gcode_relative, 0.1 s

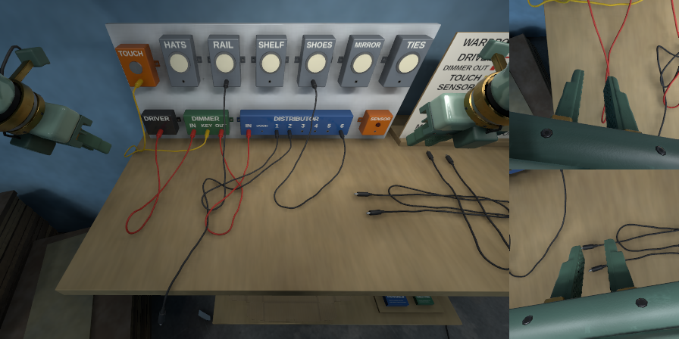R 502 -313 205, 52 1 -85, 0 -100 -1, 24. L 495 299 195, 49 -14 -86, -28 -96 -1, 24. Base. Head 0 45. Camera 158 0 468, 71 0 -71, 0 -100 0

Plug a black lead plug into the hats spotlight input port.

T2 G91 G1 X-8.0 Y-7.9 Z-5.3 A0.0 B0.0 C-7.3 S24.1
